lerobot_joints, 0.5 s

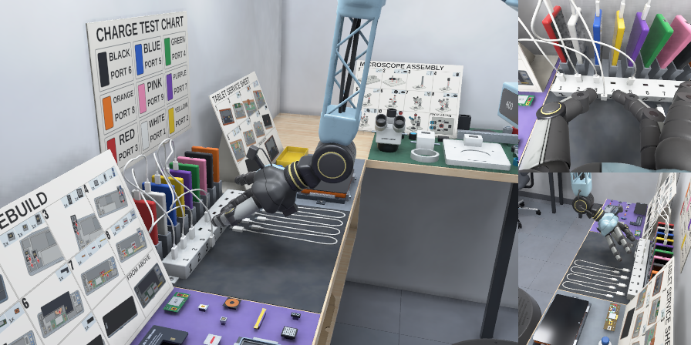R joints -19 57 -6 119 26 -50 93, 786 73 96, 81 -17 -56, -20 -98 1, 27, tips 0 -26 176, 30 123 159, 0 24 178, -30 124 157. Torso joints 592. Base. Camera 640 1054 574, 7 -93 -36, -100 -8 1
{"j1.pos": -18.7, "j2.pos": 56.9, "j3.pos": -5.8, "j4.pos": 119.3, "j5.pos": 25.7, "j6.pos": -50.2, "j7.pos": 92.7, "grip.pos": 17, "thumb_x.pos": 0.0, "thumb_y.pos": -26.2, "thumb_z.pos": 175.7, "index_x.pos": 30.3, "index_y.pos": 123.0, "index_z.pos": 158.6, "middle_x.pos": 0.0, "middle_y.pos": 23.7, "middle_z.pos": 177.8, "ring_x.pos": -30.3, "ring_y.pos": 124.5, "ring_z.pos": 156.9, "t1.pos": 592.1, "forward.pos": 0.0, "left.pos": 0.0, "turn_left.pos": 0.0}

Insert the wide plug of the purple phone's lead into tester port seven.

{"j1.pos": -17.7, "j2.pos": 58.7, "j3.pos": -5.8, "j4.pos": 116.5, "j5.pos": 25.1, "j6.pos": -49.3, "j7.pos": 92.5, "grip.pos": 18, "thumb_x.pos": 0.0, "thumb_y.pos": -26.5, "thumb_z.pos": 175.7, "index_x.pos": 30.3, "index_y.pos": 125.5, "index_z.pos": 156.1, "middle_x.pos": 0.0, "middle_y.pos": 23.6, "middle_z.pos": 177.7, "ring_x.pos": -30.3, "ring_y.pos": 124.1, "ring_z.pos": 157.4, "t1.pos": 592.1, "forward.pos": 0.0, "left.pos": 0.0, "turn_left.pos": 0.0}
